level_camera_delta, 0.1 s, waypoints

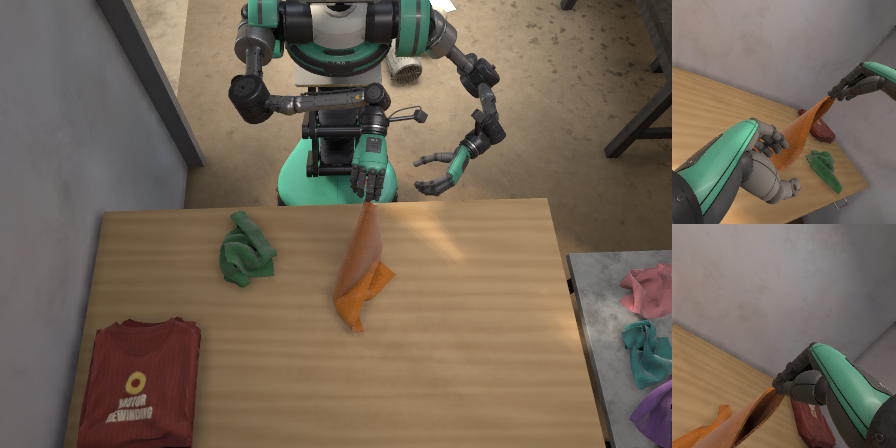R 89 998 508, -7 84 -53, -9 -54 -84, 0, tips 14 45 125, 23 48 125, 5 51 128, -13 47 121, -28 49 109. L 221 1111 629, -94 35 0, 1 0 100, 47, tips 15 -16 125, 21 -78 126, 4 -78 125, -13 -79 122, -27 -80 110. Base. Camera 2176, 0 92 40, 100 0 0

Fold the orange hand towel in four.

R500500500500501500500t503524490i496487494m500489494r500500500 L500501500499500500499t500500500i500499500m500500500r500500500l500499500 B500500500
